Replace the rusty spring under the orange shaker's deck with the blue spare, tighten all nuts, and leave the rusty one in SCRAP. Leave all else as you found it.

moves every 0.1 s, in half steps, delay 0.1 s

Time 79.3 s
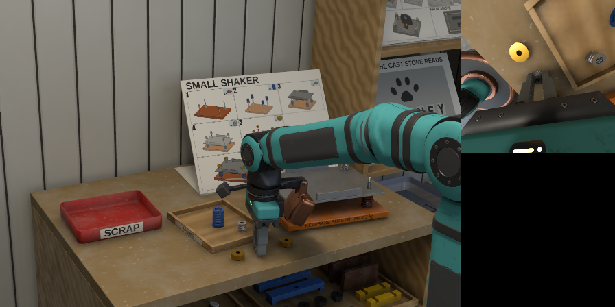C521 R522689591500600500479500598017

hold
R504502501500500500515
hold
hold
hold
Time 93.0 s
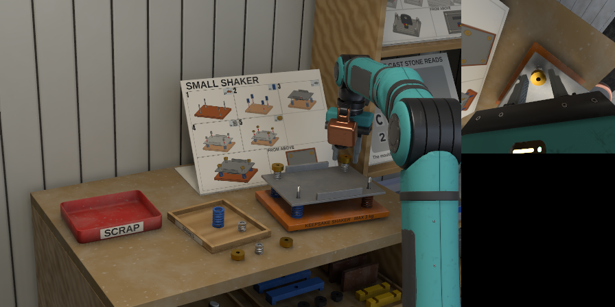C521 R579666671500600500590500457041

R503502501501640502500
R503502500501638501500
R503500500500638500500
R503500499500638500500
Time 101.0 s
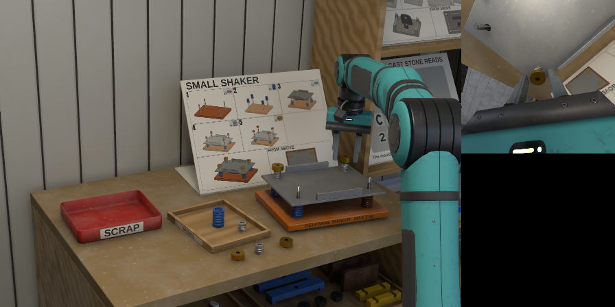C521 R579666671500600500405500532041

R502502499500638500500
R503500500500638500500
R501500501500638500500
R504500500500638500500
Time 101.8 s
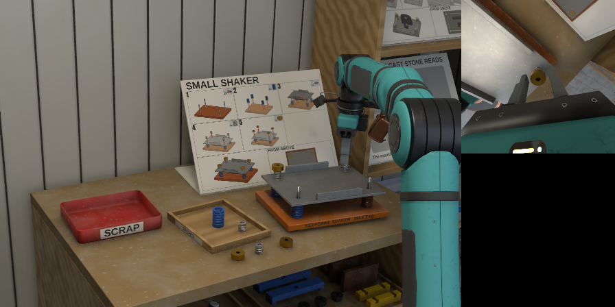C521 R579666671500600501538499593041

R503502501498638501500
R503502500500624500500
R503500500500584500500
R503500499500528500460
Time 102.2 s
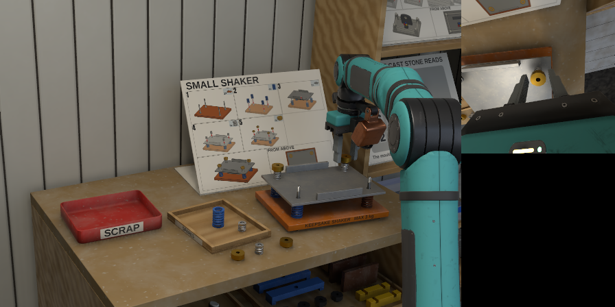C521 R579666671500600500592500540041

R503500499499458502500
R503502499499404502500
R503502499500372500500
R503502499500362500500
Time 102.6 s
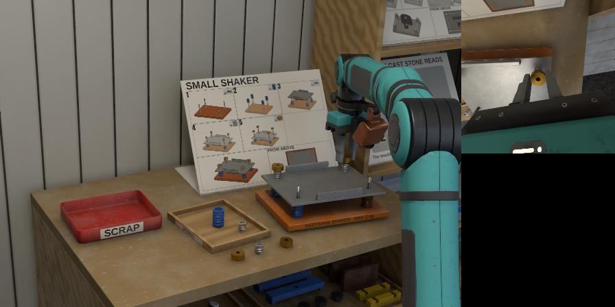C521 R579666671500600500580500560029

R503502500500362500500
R503502500500362500500
R504502500500362500500
R504502501500362500500
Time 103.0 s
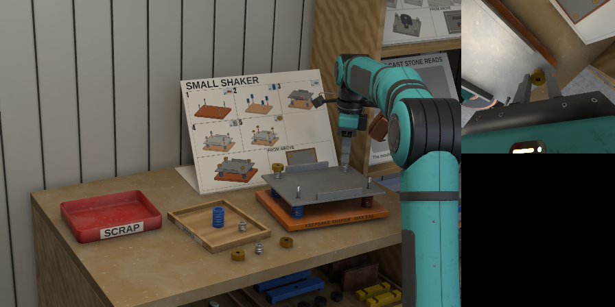C521 R579666671500600500511500599029

R504502502500362500500
R504502501500362500500
R504502502500360500500
R503502502500360500500
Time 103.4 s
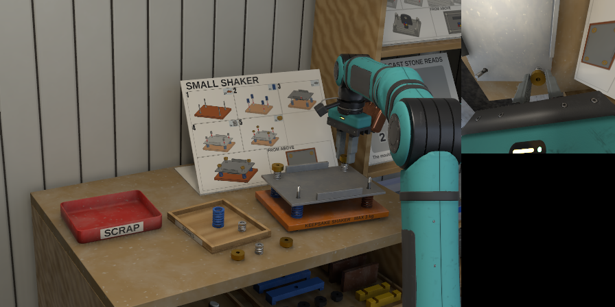C521 R579666671500600500436500576029

R503502503500362500500
R504502502500362500500
R503502503500362500500
R502502502500362500500
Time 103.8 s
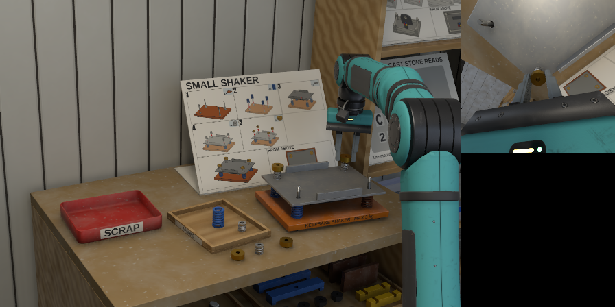C521 R579666671500600500400500505029

R502502502500362500500
R501502502500362500500
R503502504500360500500
R503502502502360501500
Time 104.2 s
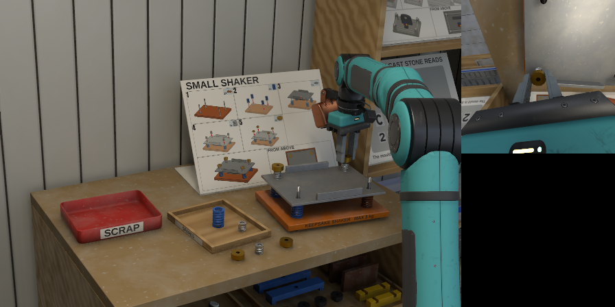C521 R579666671501600500428500431029

R501502502501362502500
R501502502501362502500
R501502502500362500500
R502502502500362500500
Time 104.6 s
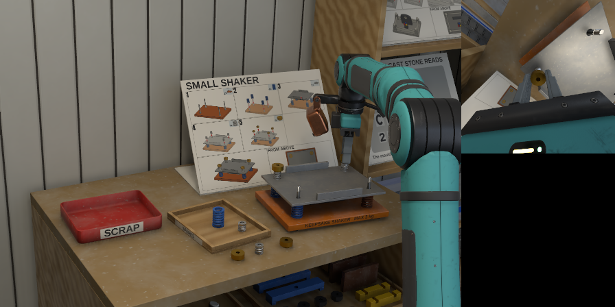C521 R579666671500600500501500400029

R502502500500362500500
R502502501500362500500
R502502501500362500500
R502502501500362500500
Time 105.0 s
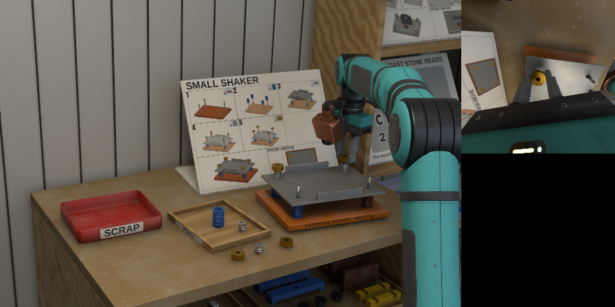C521 R579666671500600500573500432029

R503502500500390500500
R502502499500432500500
hold
R502502500
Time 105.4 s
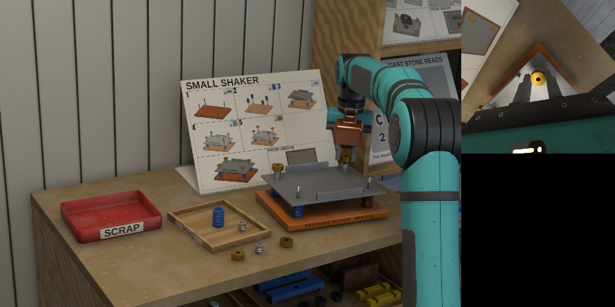C521 R579666671500600500599500484029

hold
R502502500500502500513
R502502500500530500500
R502502500500574500500
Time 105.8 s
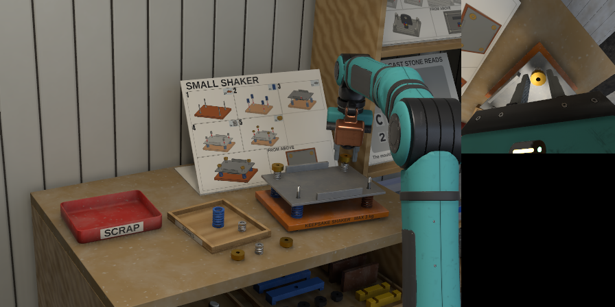C521 R579666671500600500599500485041

R504500499500614500500
R504500499500634500500
R503500501500640500500
R503500500500640503500
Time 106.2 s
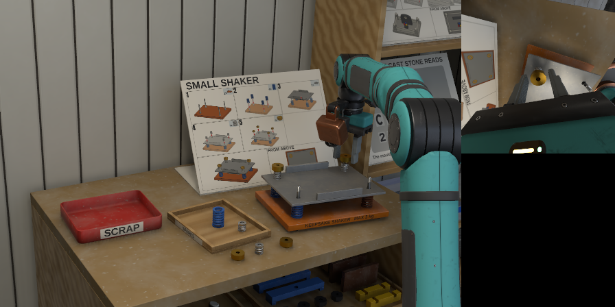C521 R579666671501600500571500429042

R503500500500640503500
R504500500501640503500
R502500501500640500500
R502502500500640500500
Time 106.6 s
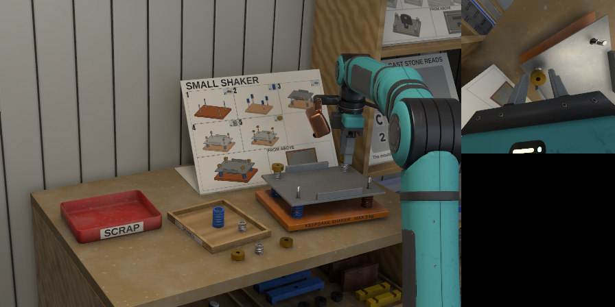C521 R579666671500600500496500400042

R502502500500640500500
R504502499500640500500
R504500500500640500500
R503500500500640500500
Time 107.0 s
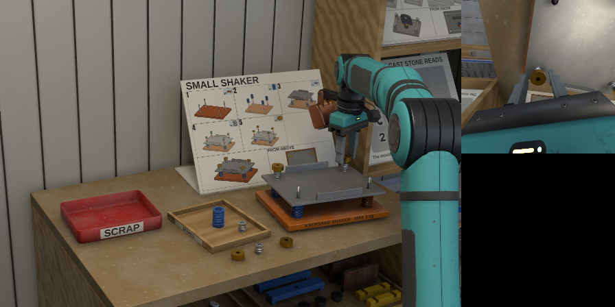C521 R579666671500600500424500435042

R502500501500636500500
R502500501500598500500
R502500500500550500460
R504502500500476500500
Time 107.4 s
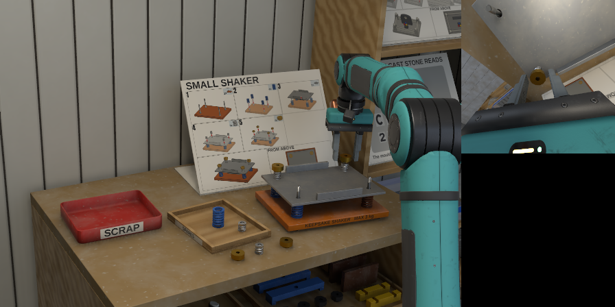C521 R579666671500600500400500501042

R504502500500418500500
R502502500500378500500
R502502498500364500500
R503502499500360500500
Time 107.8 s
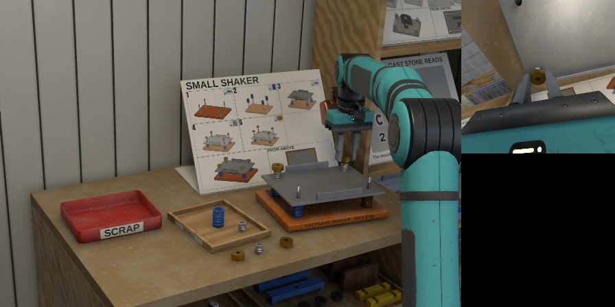C521 R579666671500600500409500458029

R503502499500360500500
R503502500500360500500
R504502499500362500500
R504502500500362500500
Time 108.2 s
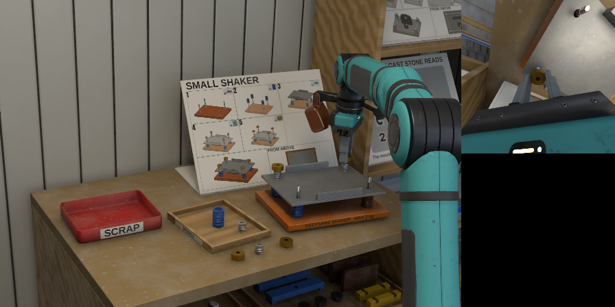C521 R579666671500600500469500405029

R504502501500362500500
R504500502500362500500
R504498501500362500500
R504498502500362500500
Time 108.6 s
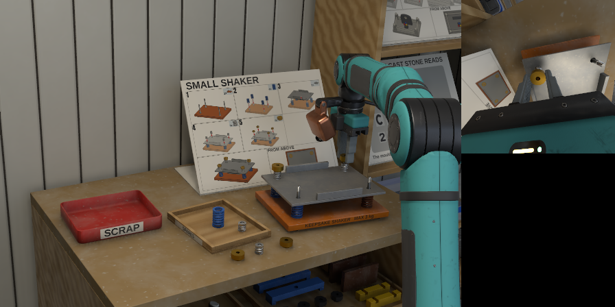C521 R579665671500600500548500412029

R503496502500362500500
R504496502500370500500
R504496502500408500500
R503498501500452500500
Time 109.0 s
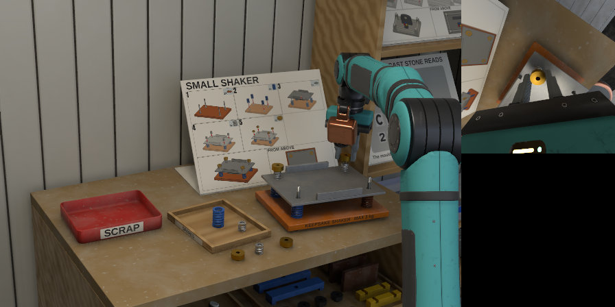C521 R579665671500600500596500473029

R502498502
hold
R502498502502500500500
hold
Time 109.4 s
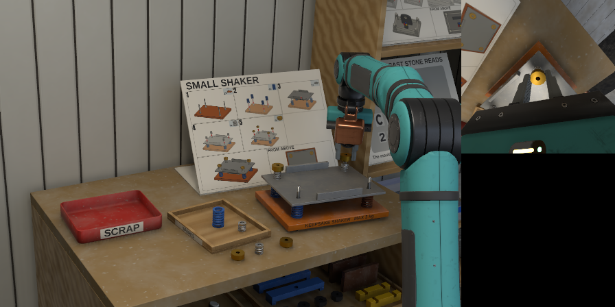C521 R579665671500600499599500485029

hold
R502484502
R498468498500504502500
R472458486500514502500
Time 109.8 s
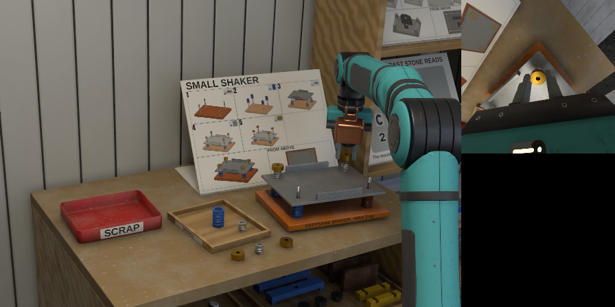C521 R579664671501600500599499486029

R439462469500528502500
R396476449500546500500
R369488434500558500500
R352496426500566500500
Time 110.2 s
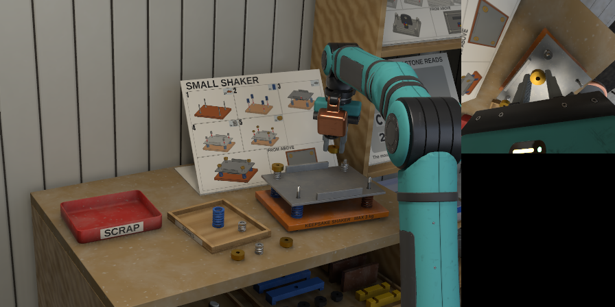C521 R567658666500600500595500468029

R346500425501568502500
R345504424501568502500
R347510425499566503500
R348524424500566503500
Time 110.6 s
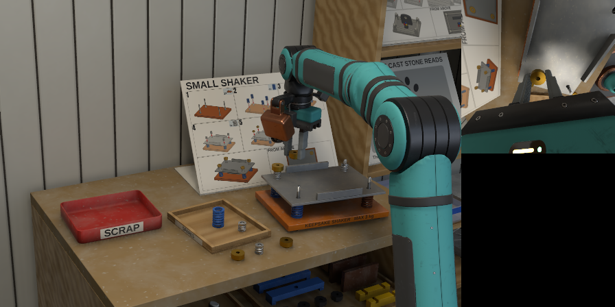C521 R541658653501600501575500434029

R351542427500566503500
R352554427500564503500
R353560427499564502500
R355560428499564502500
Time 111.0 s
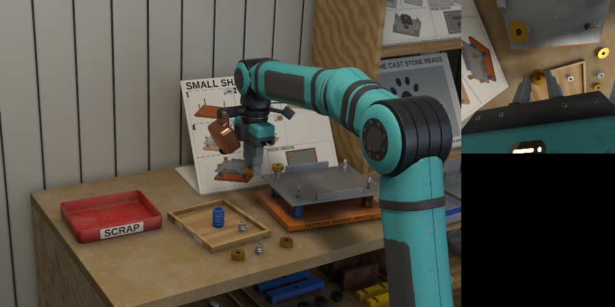C521 R515665641501600501545500411029

R358564430499562502500
R374568437499556502500
R395574449500546502500
R434576468500530502500
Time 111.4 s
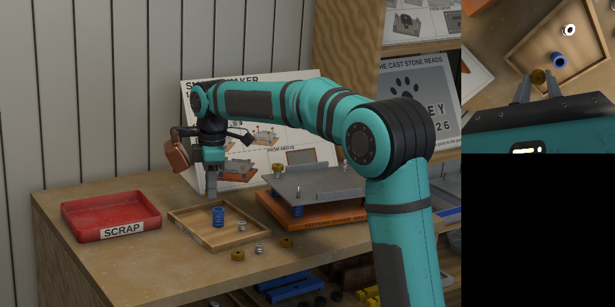C521 R492676629501600500511500401029

R469574483
R494552496
R502530500
R502512500500500502500
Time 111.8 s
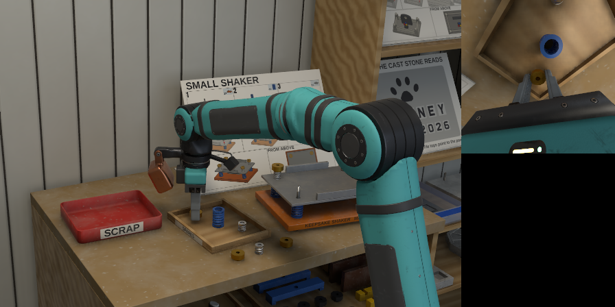C521 R486687626501600500502500400029

hold
hold
hold
R502502500500500500514
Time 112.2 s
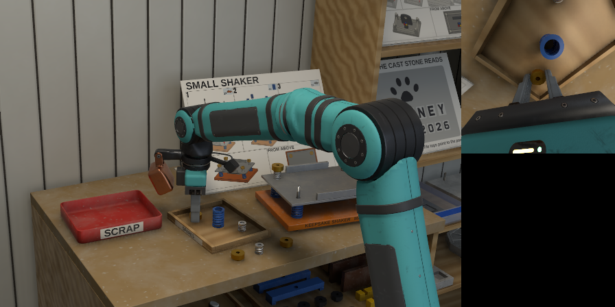C521 R485688626500600500502500400029

hold
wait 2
R504496500
R504482502
R504460502
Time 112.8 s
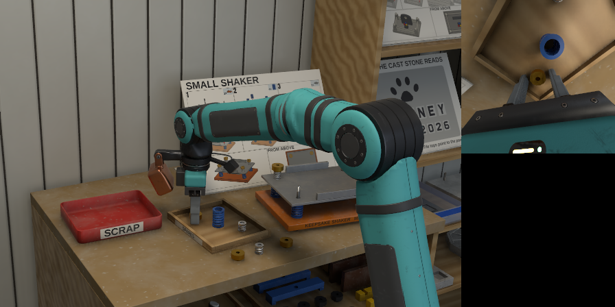C521 R485688626500600500501500400043

R508422506500502500500
R518392510500506500489
R546388523500518500500
R576404536500532500500
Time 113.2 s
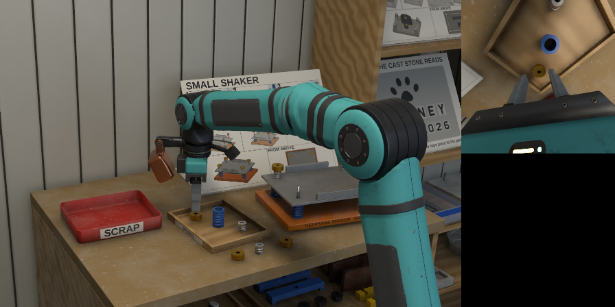C521 R486678627500600500500500400033

R611434552500550500500
R631454561500562500500
R643470564500568500500
R646478567500568500500
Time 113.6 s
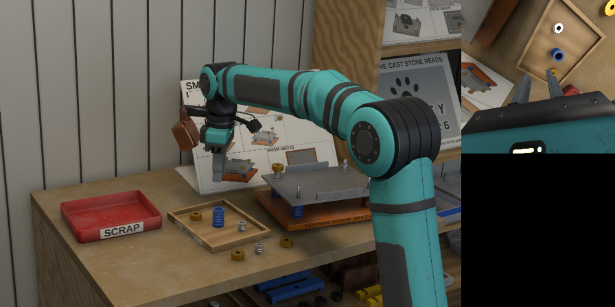C521 R502664634500600500476500403032

R648486568500566500500
R649492571500564500500
R647496570502562499500
R648498569500562497500
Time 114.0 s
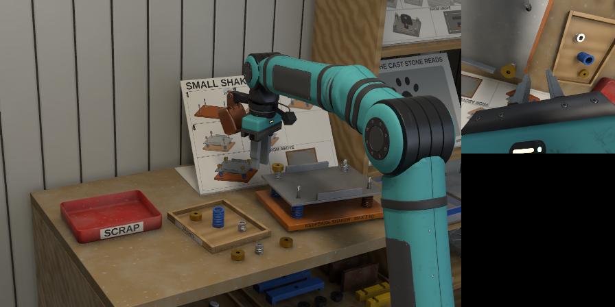C521 R526661646499600500441499420032

R648500569500560497500
R650500571501560499500
R649500572501560498500
R648500569501560498500
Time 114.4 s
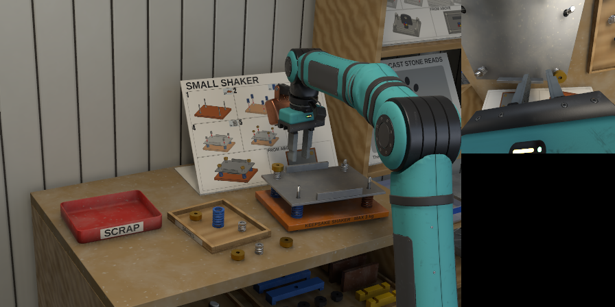C521 R550660657500600500416499446032

R636504564500554500500
R620512556500548500500
R582518539501532498500
R546524522500518498500
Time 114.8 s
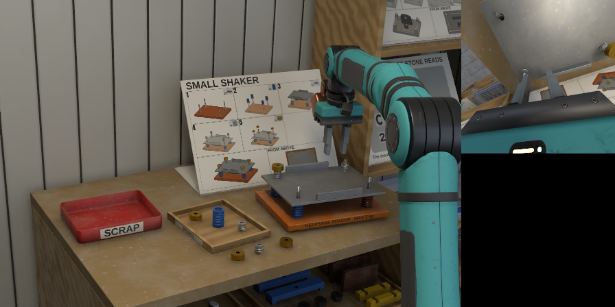C521 R574660668499600500403499476032

hold
hold
hold
R502502500
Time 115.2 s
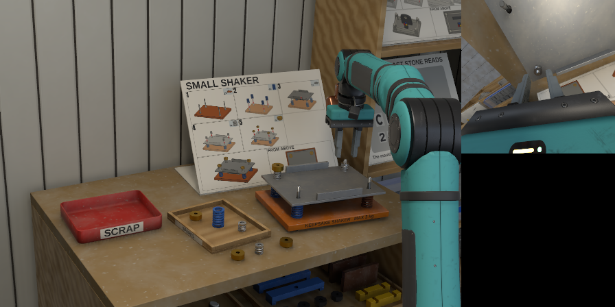C521 R579663671500600500401500484032

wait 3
R502512500
R502522500
R502538500
R504544501
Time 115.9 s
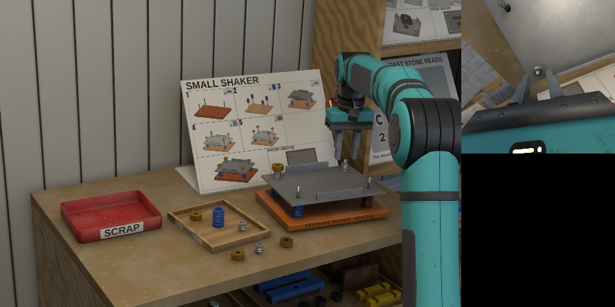C521 R579665671500600500401500484032

R504540501
R504528499
R502516498
R502508498500500500468
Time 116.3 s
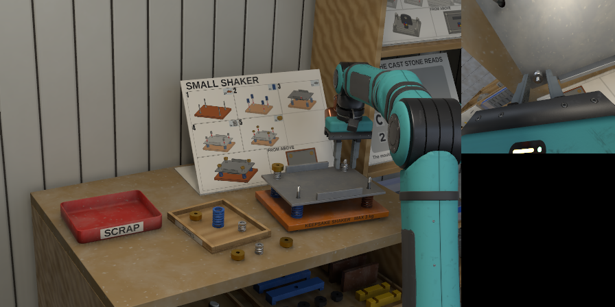C521 R579671671500600500401500484032

R502502500
hold
hold
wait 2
R504486501
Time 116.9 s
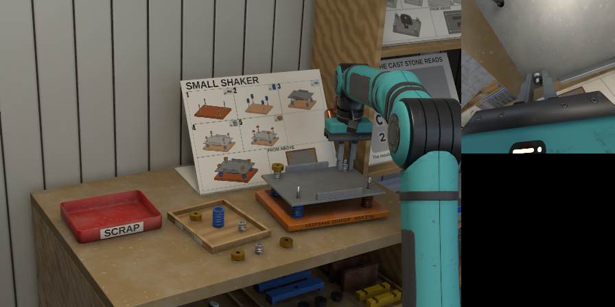C521 R579672671500600500401500484017

R504468501
R504442501
R506432501500506500500
R520446503500528500500
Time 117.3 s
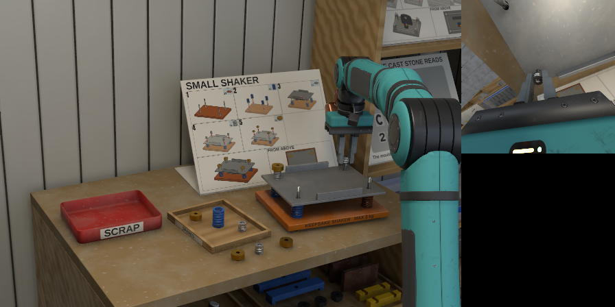C521 R579666671500600500401500484017

R535474508500558500500
R557510515500590502500
R570532512500612502500
R579550489500618500500
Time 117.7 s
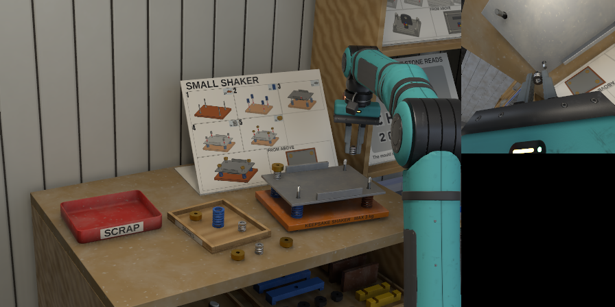C521 R585661673500600500402500519017

R583558455499614498500
R587564419499604498500
R584570399500596500500
R574576404500580500500
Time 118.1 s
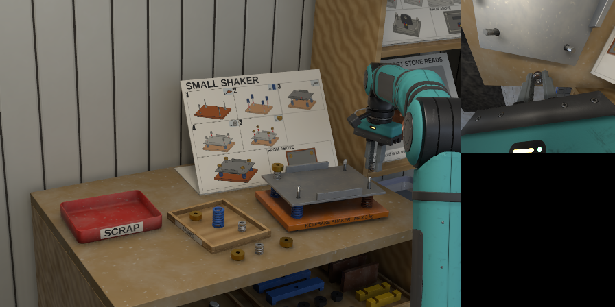C521 R599671665500600500435500576017

R556580422500562500500
R535578455498536499500
R518572480
R507550494
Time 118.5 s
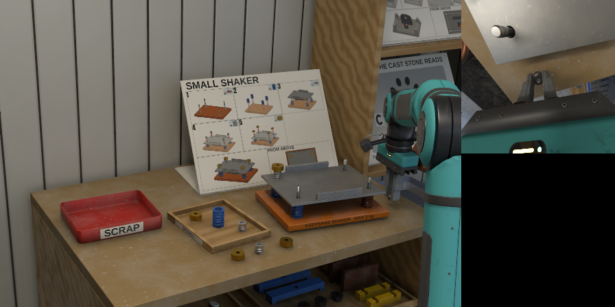C521 R607684653500600500464500593017

R503530499
hold
hold
R502502501500500500515
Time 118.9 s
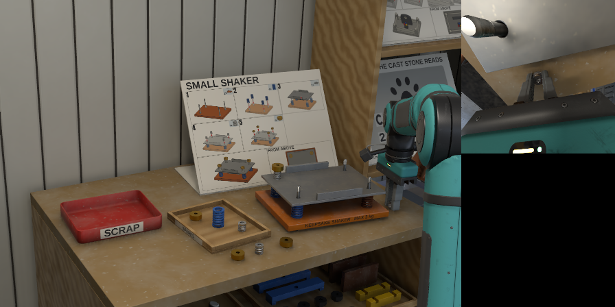C521 R608689652500600500465500594017

hold
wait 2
R503498499
R503484499
R499464502500502500500
